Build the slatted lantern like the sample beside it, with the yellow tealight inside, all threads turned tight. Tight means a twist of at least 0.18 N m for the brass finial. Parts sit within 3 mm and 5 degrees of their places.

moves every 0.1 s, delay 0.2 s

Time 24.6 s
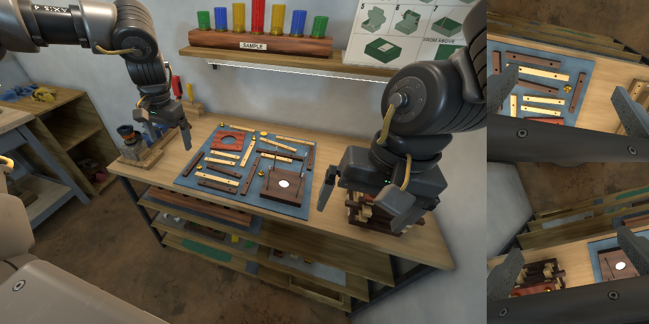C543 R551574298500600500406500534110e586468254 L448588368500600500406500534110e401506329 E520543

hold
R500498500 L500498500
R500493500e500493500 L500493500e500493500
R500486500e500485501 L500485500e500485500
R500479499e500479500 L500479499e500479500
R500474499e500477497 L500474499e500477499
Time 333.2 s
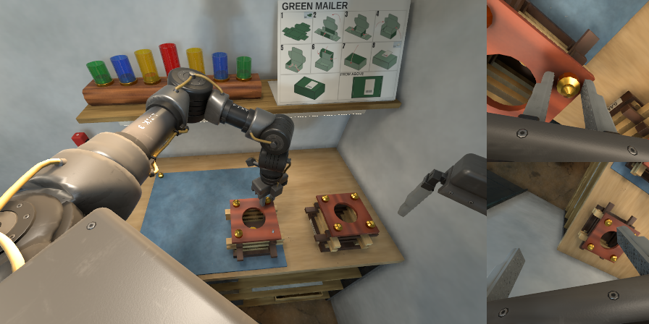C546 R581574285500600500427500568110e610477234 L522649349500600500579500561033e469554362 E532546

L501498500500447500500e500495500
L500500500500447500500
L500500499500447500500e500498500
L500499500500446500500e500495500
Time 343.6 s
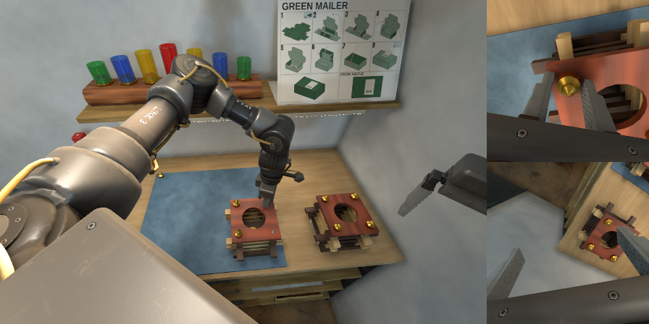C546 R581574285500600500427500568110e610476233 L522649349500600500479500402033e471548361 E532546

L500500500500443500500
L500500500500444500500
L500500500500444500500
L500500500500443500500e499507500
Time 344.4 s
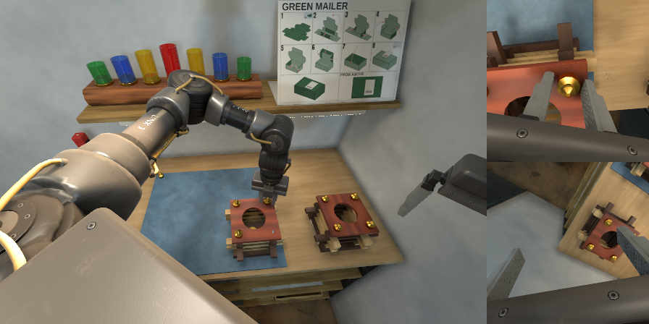C546 R581574285500600500427500568110e610477233 L522649349500600500599500486033e469555361 E532546

L500500500500443500500e502495500
L500500500500443500500
L500500500500443500500e500501500
L500500500500443500500e501499500
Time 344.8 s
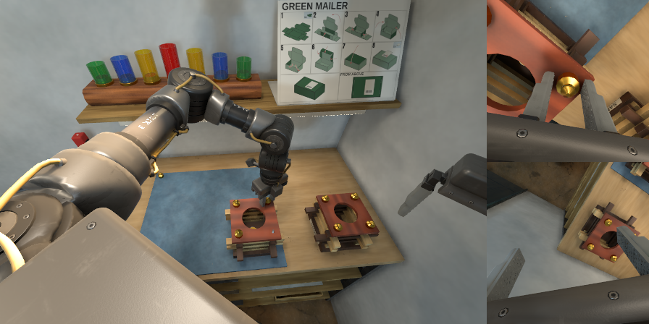C546 R581574285500600500427500568110e610476233 L523649349500600500578500563033e469554362 E532546

L500499500499443500500
L500500499499444500500e500500500
L499500500500444500500e500497500
L499500500500450500482
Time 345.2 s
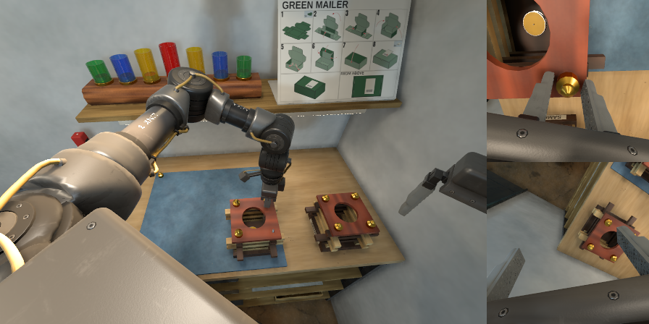C546 R581573285500600500427500568110e610476233 L523648349500600500507500600033e469554362 E532546

L500500500500487500500
L500500500500526500500
L500500500500547500500e506490500
L500501500500551500500
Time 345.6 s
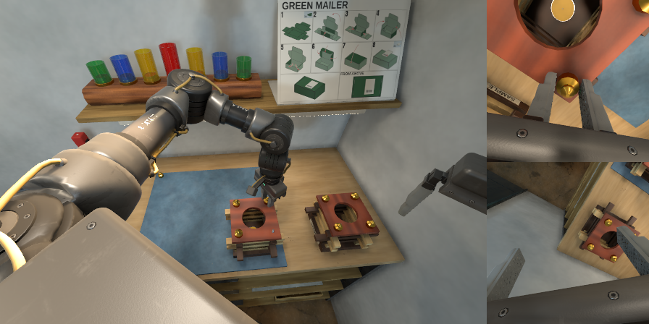C546 R581573285500600500427500568110e610476233 L522648349500600500452500588025e469555362 E532546

L500501500500551500500
L500501500500552500500
L500501500500552500500e505491499
L500501500500552500500
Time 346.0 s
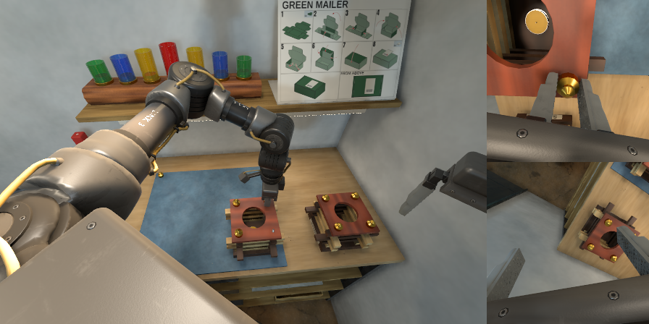C546 R581573285500600500427500568110e610476233 L522648349500600500520500598025e470551362 E532546

L500501500500551500500
L500501499501551500500e505490499
L500501499500551500500
L500500499500550500500
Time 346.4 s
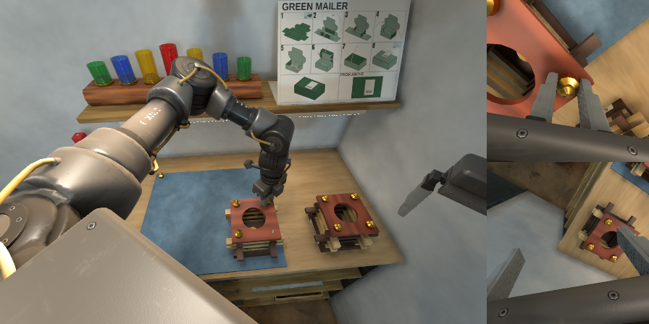C546 R581574285500600500427500568110e610477233 L523649349500600500576500565025e472548361 E532546

L500500499500543500500
L500500499500535500500
L500500499500532500500e505492498
L499500499500531500500
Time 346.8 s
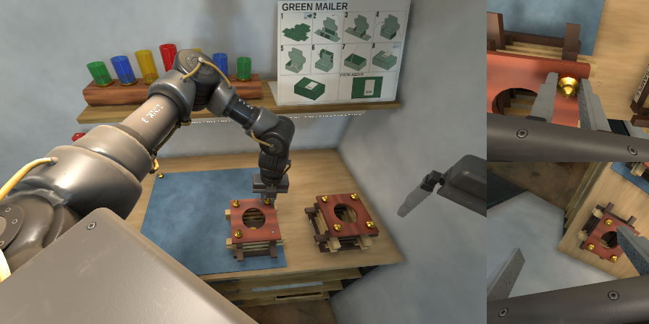C546 R581574285500600500427500568110e610477233 L523649349500600500600500493025e474545360 E532546

L499500499500531500500
L499500499500530500500
L499500499500530500500e500503500
L499500499500531500500
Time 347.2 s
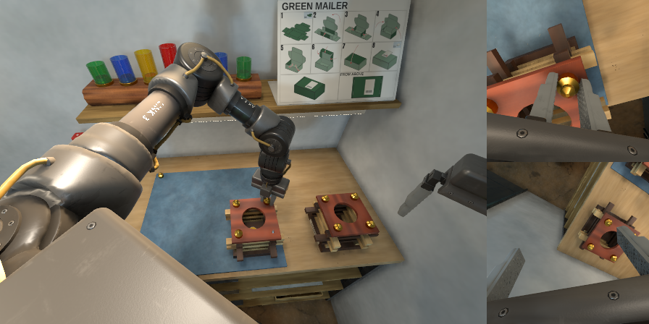C546 R581574285500600500427500568110e610476233 L522649349500600500586500449025e475542360 E532546

L499500499500531500500
L499500500500529500500
L499500500500522500500
L499500500500515500500
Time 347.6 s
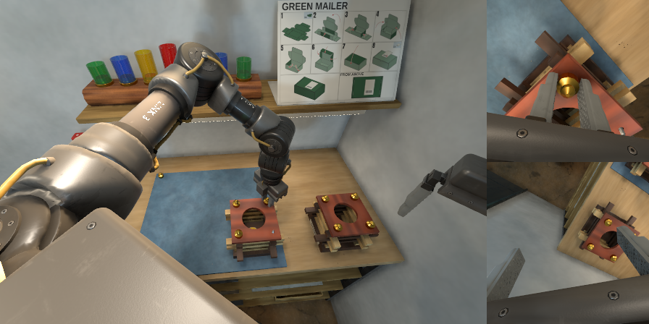C546 R581574285500600500427500568110e610477233 L523649349500600500556500417025e475542359 E532546

L500500500500499500500
hold
hold
hold
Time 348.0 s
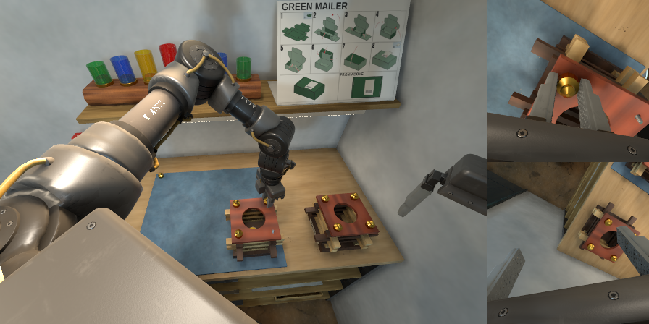C546 R581574285500600500427500568110e610477233 L523649349500600500539500408025e476541359 E532546

hold
L500500500500508500500
L500501500500517500500e498505501
L500502500500521500500
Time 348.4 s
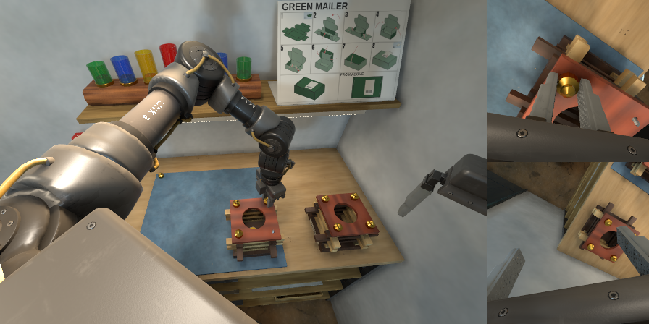C546 R581574285500600500427500568110e610477233 L523649349500600500541500409025e476541360 E532546

L499502500500521500500
L499502500500514500500
hold
hold
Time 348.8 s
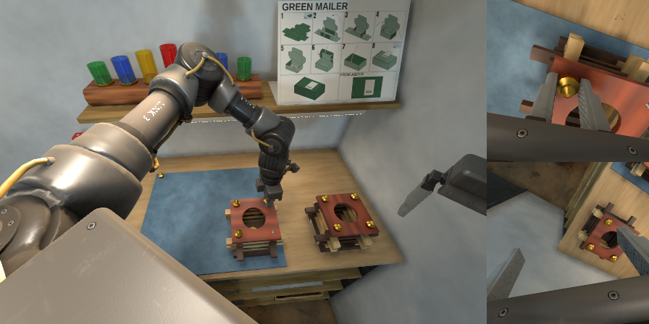C546 R581574285500600500427500568110e610477234 L523649349500600500515500401025e475542360 E532546

L500502500500518500500
L500502500500533500500e498506501
L500502500500526500500
L500501500500511500500
